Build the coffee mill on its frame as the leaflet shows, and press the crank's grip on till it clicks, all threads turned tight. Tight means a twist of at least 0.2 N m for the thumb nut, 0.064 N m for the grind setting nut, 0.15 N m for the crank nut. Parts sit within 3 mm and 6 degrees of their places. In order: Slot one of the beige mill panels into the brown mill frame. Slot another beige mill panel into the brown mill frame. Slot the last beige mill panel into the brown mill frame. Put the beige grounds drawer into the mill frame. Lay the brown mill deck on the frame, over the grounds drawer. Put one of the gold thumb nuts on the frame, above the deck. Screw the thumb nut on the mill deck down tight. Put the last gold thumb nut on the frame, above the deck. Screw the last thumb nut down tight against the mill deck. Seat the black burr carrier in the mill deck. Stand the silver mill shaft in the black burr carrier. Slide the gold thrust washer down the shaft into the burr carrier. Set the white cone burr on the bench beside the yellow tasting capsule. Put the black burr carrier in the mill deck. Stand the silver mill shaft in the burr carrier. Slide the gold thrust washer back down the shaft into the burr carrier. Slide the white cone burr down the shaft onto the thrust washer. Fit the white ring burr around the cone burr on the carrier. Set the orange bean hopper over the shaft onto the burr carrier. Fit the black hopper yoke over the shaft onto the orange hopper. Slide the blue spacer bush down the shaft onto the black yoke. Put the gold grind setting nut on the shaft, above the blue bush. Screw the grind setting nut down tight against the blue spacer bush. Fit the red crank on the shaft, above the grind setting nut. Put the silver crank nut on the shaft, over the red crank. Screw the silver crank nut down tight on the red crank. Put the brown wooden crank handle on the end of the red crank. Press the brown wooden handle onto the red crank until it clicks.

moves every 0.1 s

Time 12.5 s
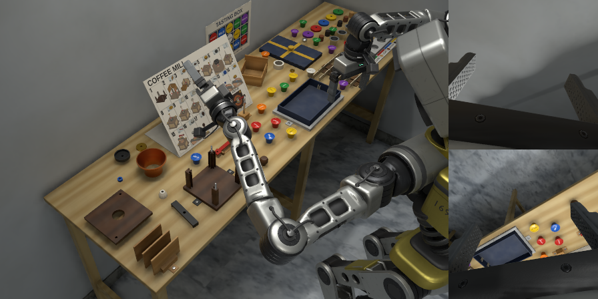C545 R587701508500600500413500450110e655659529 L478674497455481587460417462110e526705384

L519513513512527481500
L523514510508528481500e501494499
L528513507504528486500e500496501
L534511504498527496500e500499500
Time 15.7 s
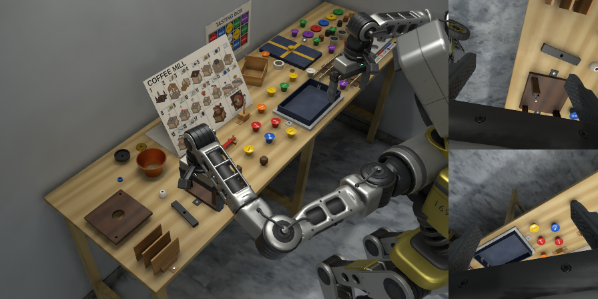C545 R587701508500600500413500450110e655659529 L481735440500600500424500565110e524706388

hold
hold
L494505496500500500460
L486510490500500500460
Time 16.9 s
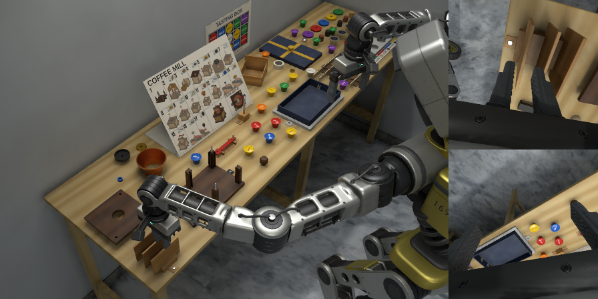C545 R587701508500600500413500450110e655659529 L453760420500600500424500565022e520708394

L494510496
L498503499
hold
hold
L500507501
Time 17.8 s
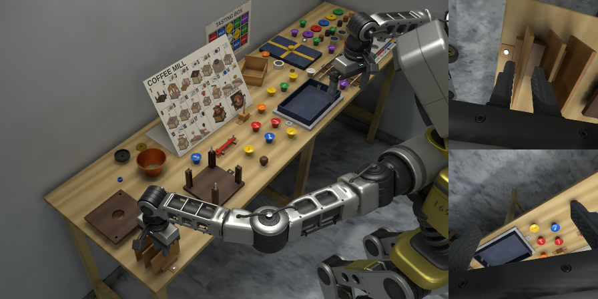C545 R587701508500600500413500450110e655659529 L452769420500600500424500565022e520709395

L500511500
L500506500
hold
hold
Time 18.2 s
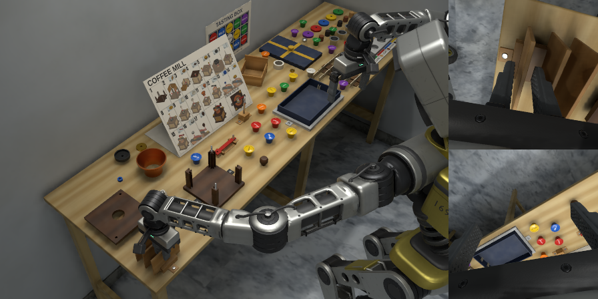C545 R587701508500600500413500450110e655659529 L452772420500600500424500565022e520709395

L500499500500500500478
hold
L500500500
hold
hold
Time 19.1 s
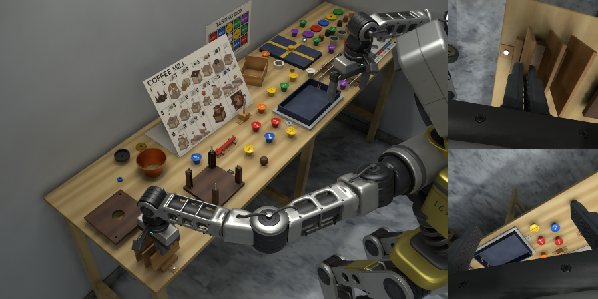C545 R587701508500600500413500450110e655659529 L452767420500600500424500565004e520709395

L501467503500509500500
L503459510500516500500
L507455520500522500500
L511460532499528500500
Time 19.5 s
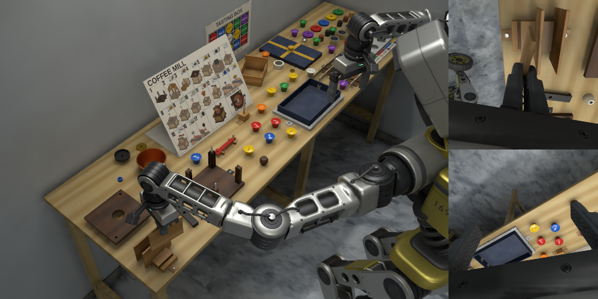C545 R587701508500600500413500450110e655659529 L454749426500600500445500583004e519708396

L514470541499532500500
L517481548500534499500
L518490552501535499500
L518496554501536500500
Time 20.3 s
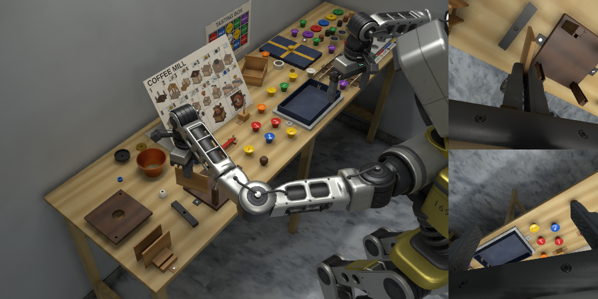C545 R587701508500600500413500450110e655659529 L471743471500600500545501589004e514709415

L518511549500525500500e496503530
L513514536500517499500e498504523
L507513523501510499500
L503508511501504500500
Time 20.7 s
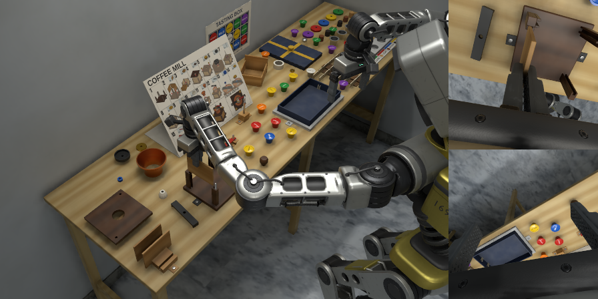C545 R587701508500600500413500450110e655659529 L476749485500600500565500576004e513710425

hold
L500500500500500500500
L500500499
hold
L500500498
L501500497
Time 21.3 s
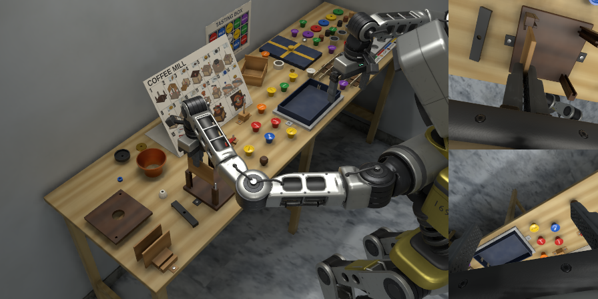C545 R587701508500600500413500450110e655659529 L476749485500600500565500576004e513711425

L501501498
L500501499
L500502499500500499500
L500504499
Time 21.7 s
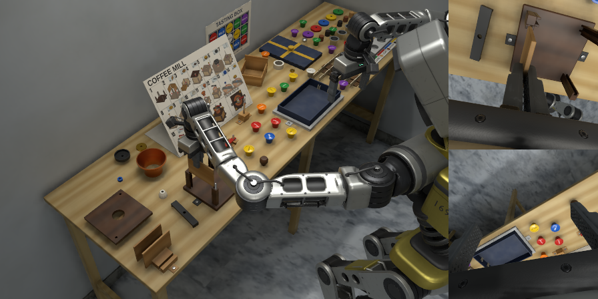C545 R587701508500600500413500450110e655659529 L476750484501600500565500576004e513711424

L500504500
L500504500
hold
hold
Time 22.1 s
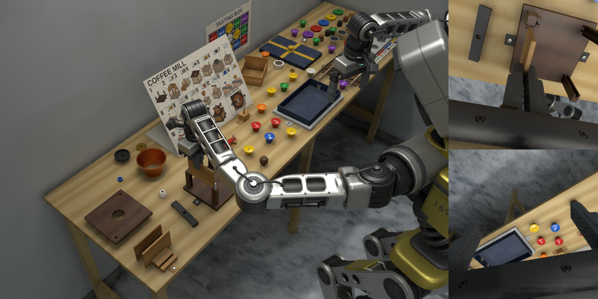C545 R587701508500600500413500450110e655659529 L476751484501600500565499576004e513711424

hold
L500507500
L500516500
L500525500
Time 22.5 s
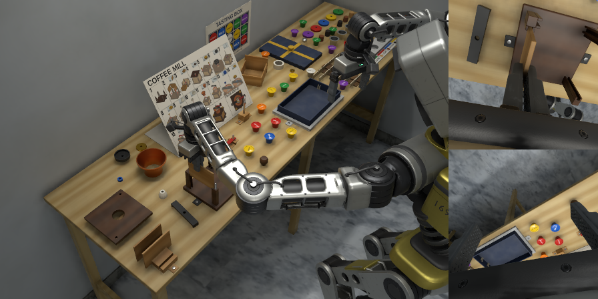C545 R587701508500600500413500450110e655659529 L476755484501600500565499576004e513712424

L500529500
L500528500
L500524500
L500518500
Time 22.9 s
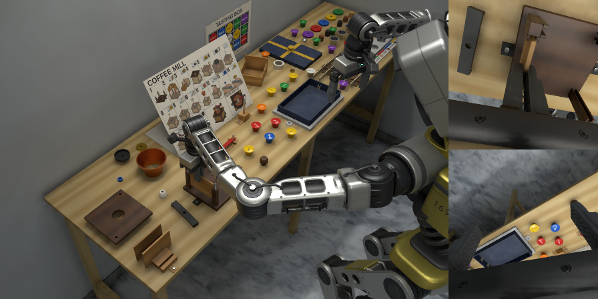C545 R587701508500600500413500450110e655659529 L476767484501600500565499576004e513716423

L500511500
L500505500
hold
hold
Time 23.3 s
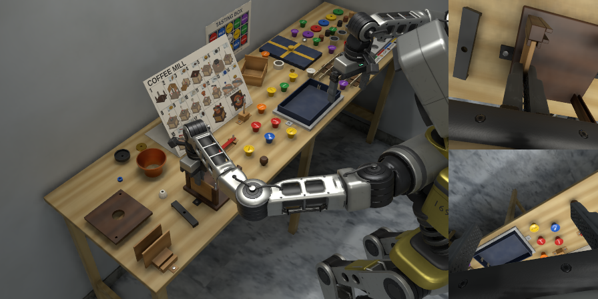C545 R587701508500600500413500450110e655659529 L476770484501600500565499576004e513717423

L500500500500500500514
hold
hold
hold
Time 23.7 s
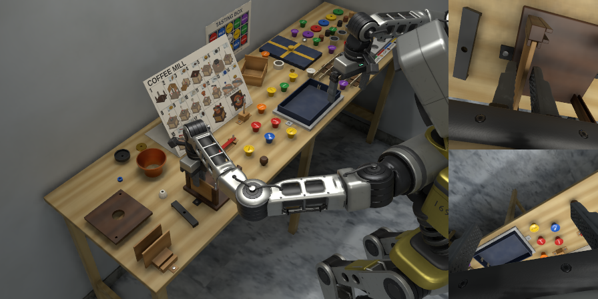C545 R587701508500600500413500450110e655659529 L476770484501600500565499576018e513717423

hold
hold
hold
L500493500
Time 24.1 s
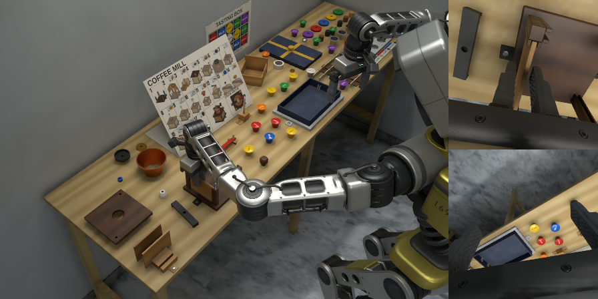C545 R587701508500600500413500450110e655659529 L476770484501600500565499576018e513717423

L500486500
L500480500
L500478500
L500479500
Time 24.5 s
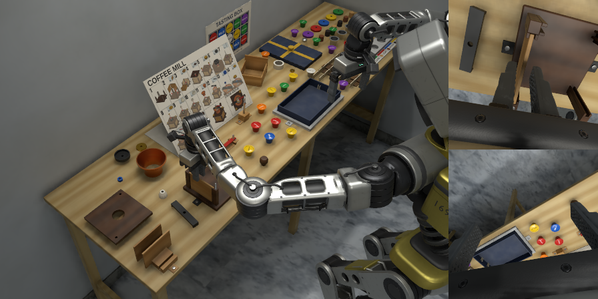C545 R587701508500600500413500450110e655659529 L476762484501600500565499576018e513714423

L500482500
L500489500
hold
hold
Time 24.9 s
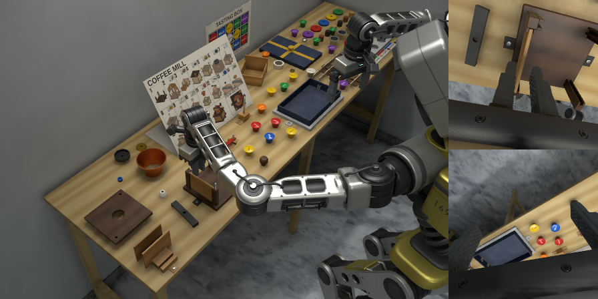C545 R587701508500600500413500450110e655659529 L476757484501600500565499576018e513713423

L500500500500500501500
hold
B501500500
B508500502
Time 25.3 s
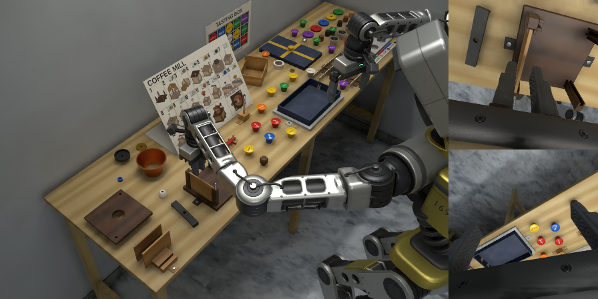C545 R587701508500600500413500450110e655659529 L476757484500600500565500576018e513713423

B520500505
B534500509
B546501512
L499501501 B554501514
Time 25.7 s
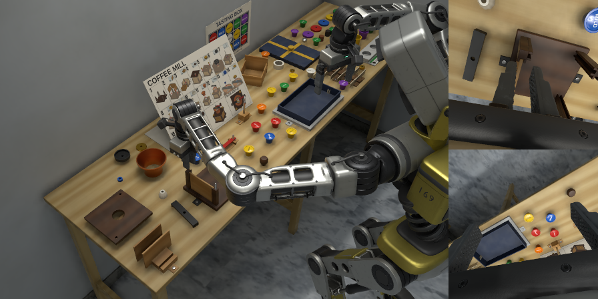C545 R577701520500600500415500448110e646659541 L467757493500600500562500578018e507713431

B559501515
B559501515
B556501515
B549500513
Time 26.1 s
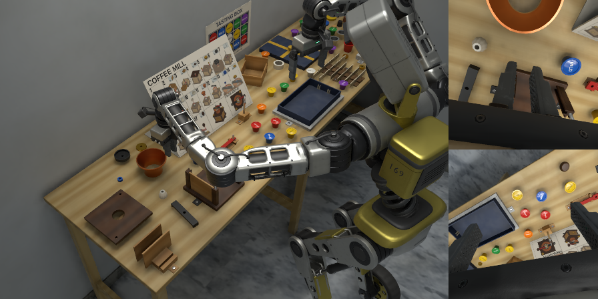C545 R560701539500600500417500444110e628659563 L451757507500600500559500581018e494713447

B538500510
B525500507
B511500503
L501499499500500500500
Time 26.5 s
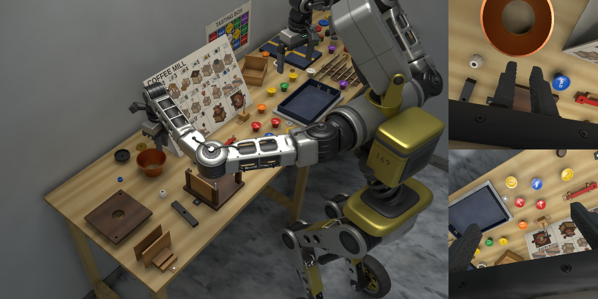C545 R553701546500600500418500443110e619659573 L446757512500600500557500582018e488713455

hold
hold
hold
hold
hold
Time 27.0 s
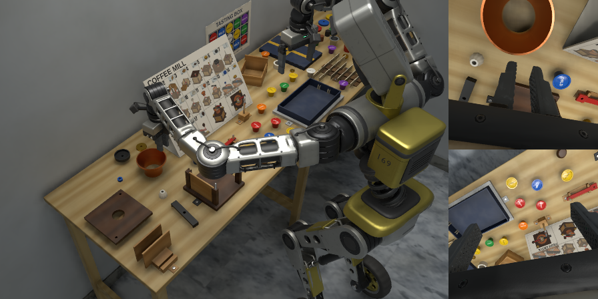C545 R554701546500600500418500443110e620659573 L446757512500600500557500582018e488713454

L500500490500497500504
L500500477500493500500
L500499461500486500500
L501499449500479500500
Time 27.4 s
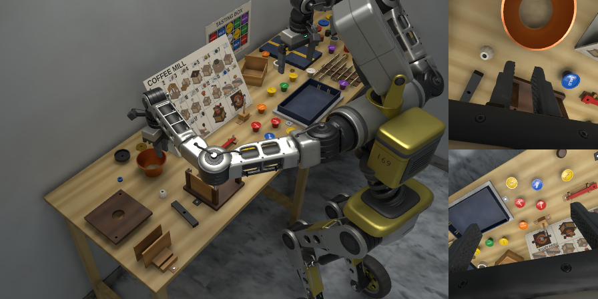C545 R554701546500600500418500443110e619659573 L446757502500600500548500588022e490712446

L501499442500474500500
L501499440500470500500
L500499440500467500500
L500500440500465500500
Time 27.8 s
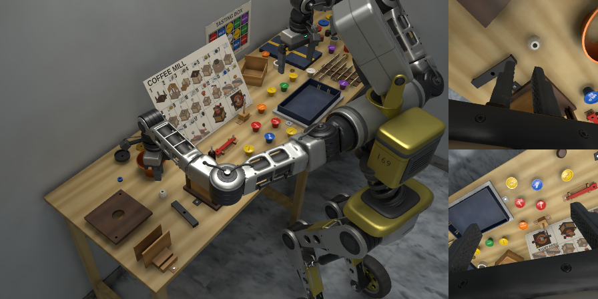C545 R554701546500600500418500443110e619659573 L446756476499600500505500600022e498708427

L501500440500465499500
L501500441500465499500
L500501441500466500500e523491475
L500502440500468500500
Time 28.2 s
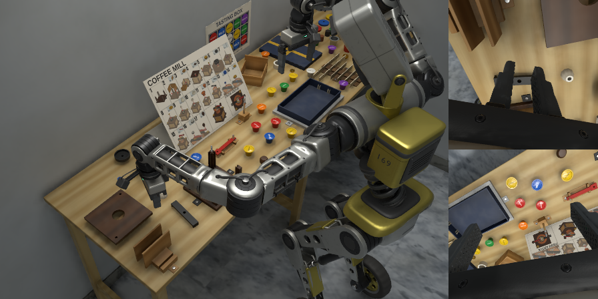C545 R554701546500600500418500443110e619659573 L446756450500600500454500589022e508703414

L501503442500473500500
L501505447499477500500
L500508460499484500500
L500509474500491500500
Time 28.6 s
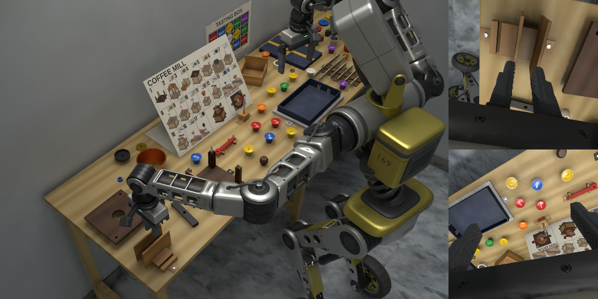C545 R554701546500600500418500443110e619659573 L446759428500600500426500567022e515700408

L500506488500496500500
hold
L500500500
hold
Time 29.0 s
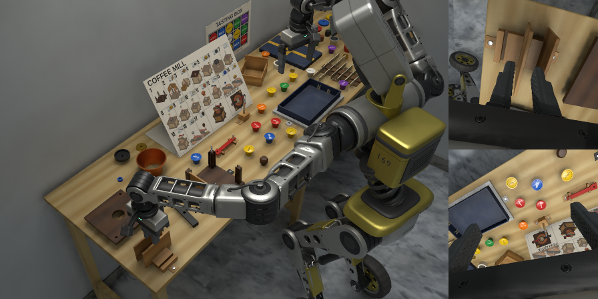C545 R554701546500600500418500443110e619659573 L445760425500600500423500564022e515700407

L500502500
L500508501
L500515502
L500520502
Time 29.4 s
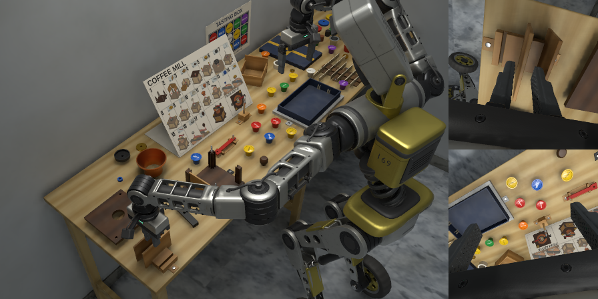C545 R554701546500600500418500443110e619659573 L446765425500600500424500564022e515700407

L500522501e498506501
L500518500
L499512500
L500506500
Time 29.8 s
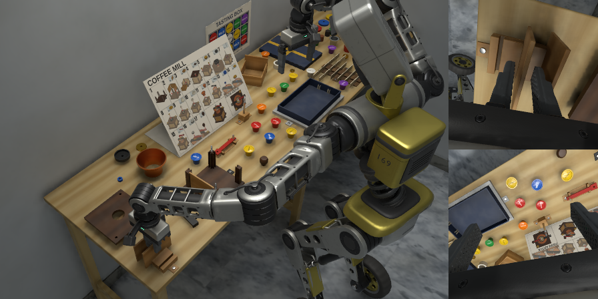C545 R554701546500600500418500443110e619659573 L445772425500600500424500565022e514702408

hold
hold
L500499500500500500478
hold
hold
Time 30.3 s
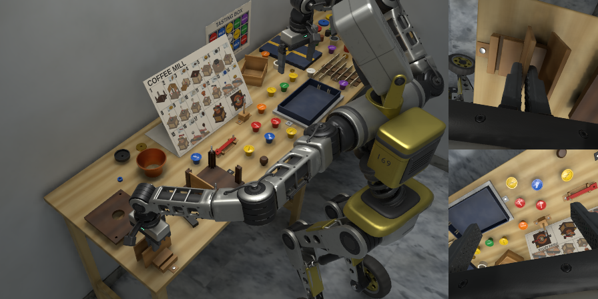C545 R554701546500600500418500443110e619659573 L445772425500600500424500565004e514702408

hold
hold
hold
L500493500
L500484500
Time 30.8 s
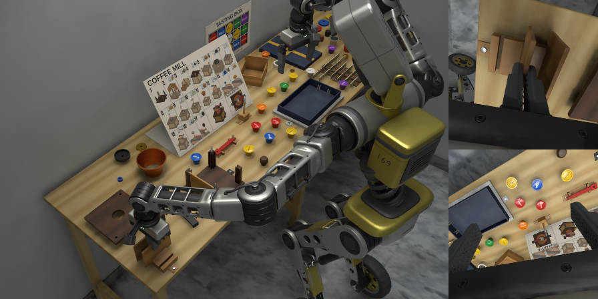C545 R554701546500600500418500443110e619659573 L445770425500600500424500565004e514701408

L502476500
L506471502
L514469507
L523470513
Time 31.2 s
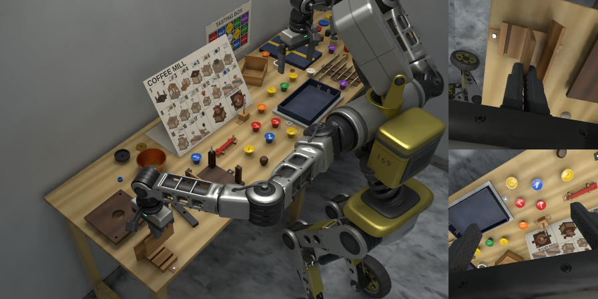C545 R554701546500600500418500443110e619659573 L450757427500600500424500565004e517699406

L531473523e519495488
L536478533e517497490
L534484542e509497495
L530489548e499499501
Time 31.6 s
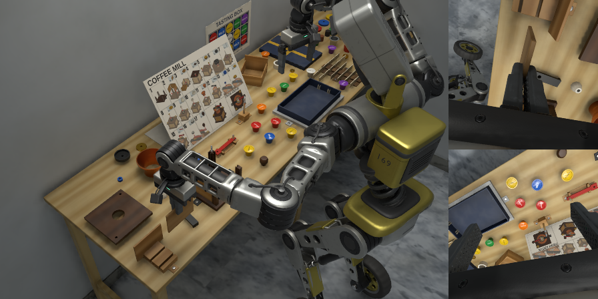C545 R554701546500600500418500443110e619659573 L465748442499600500424500565004e524696401

L525493554e488502507
L520496557e480504512
L515497558e472508518
L512498558
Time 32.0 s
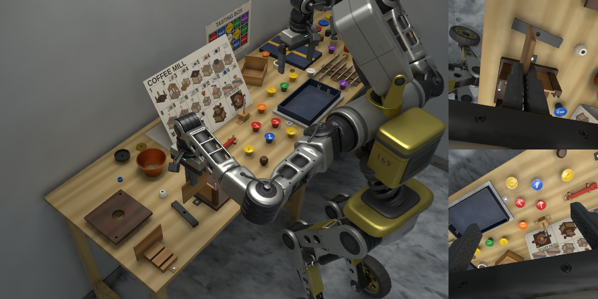C545 R554701546500600500418500443110e619659573 L473746467500600500424500565004e516698407

L508498559
L505500559
L501502558
L499504554
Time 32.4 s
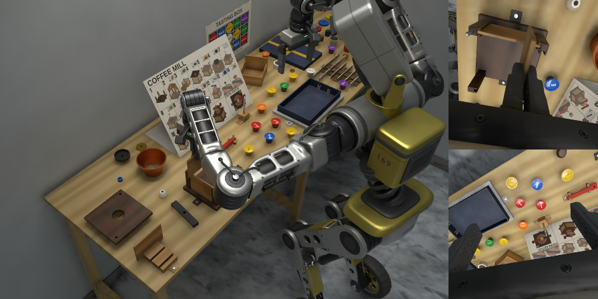C545 R554701546500600500418500443110e619659573 L475746492500600500424500565004e500706423

L499507541
L499508526
L499505512
hold
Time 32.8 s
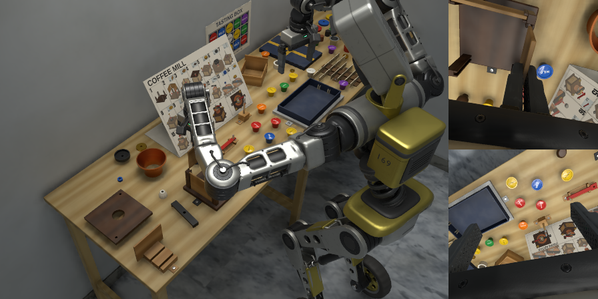C545 R554701546500600500418500443110e619659573 L475749502500600500424500565004e494711434

L499500500
hold
hold
L500502500
L500505500500501500500
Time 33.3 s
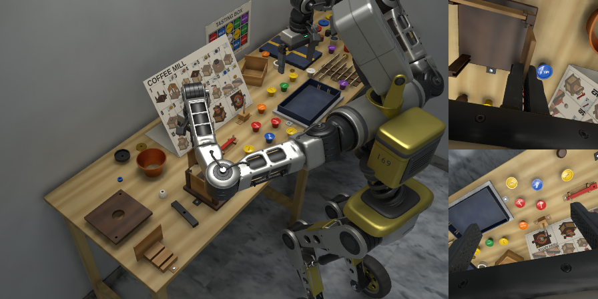C545 R554701546500600500418500443110e619659573 L475750502500600500424500565004e494711434

L500506499
L500505499
L500503500
hold
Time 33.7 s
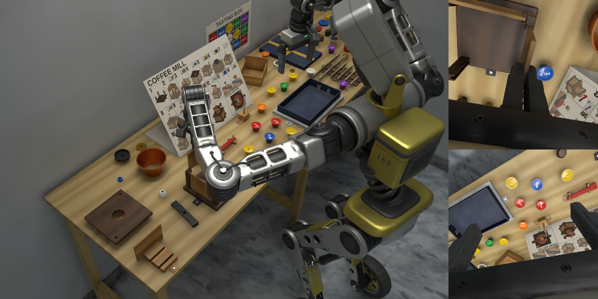C545 R554701546500600500418500443110e619659573 L475751502500600500424500565004e494711434

hold
hold
L500508500
L500516500
L500524500
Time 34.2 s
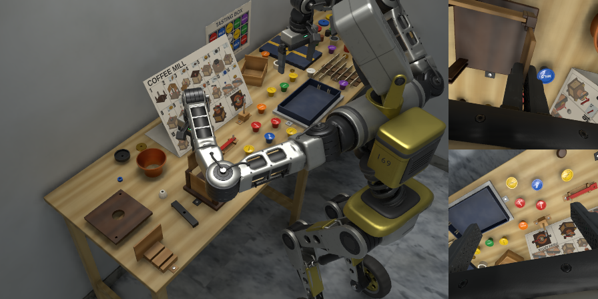C545 R554701546500600500418500443110e619659573 L475755502500600500424500565004e494711433

L500528500
L500528500
L500525500
L500518500
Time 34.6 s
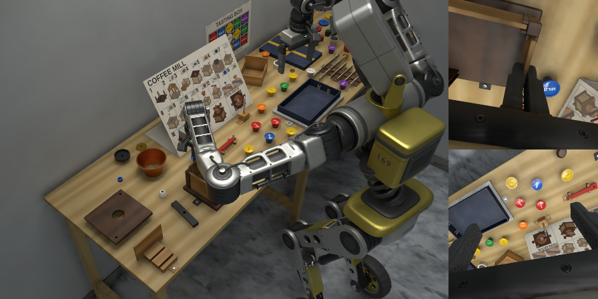C545 R554701546500600500418500443110e619659573 L475767502500600500424500565004e495712433

L500510500
L500504500
hold
hold
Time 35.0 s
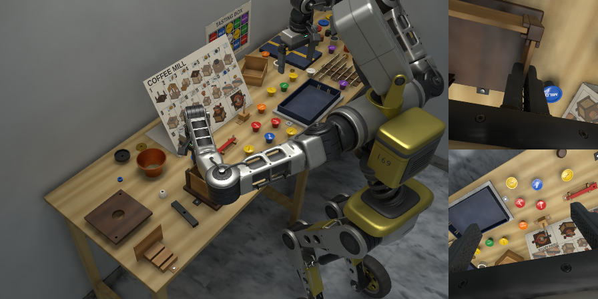C545 R554701546500600500418500443110e619659573 L475769502500600500424500565004e495713433

L500501500500500500514
hold
L500500500
hold
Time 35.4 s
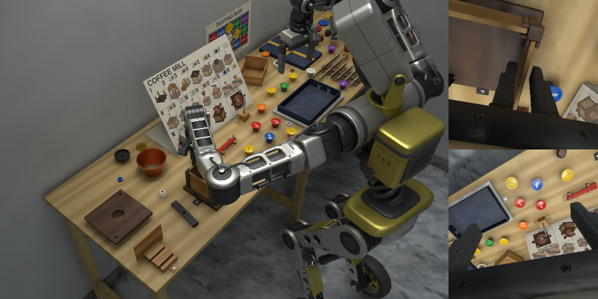C545 R554701546500600500418500443110e619659573 L475770502500600500424500565018e495713433

hold
hold
hold
hold
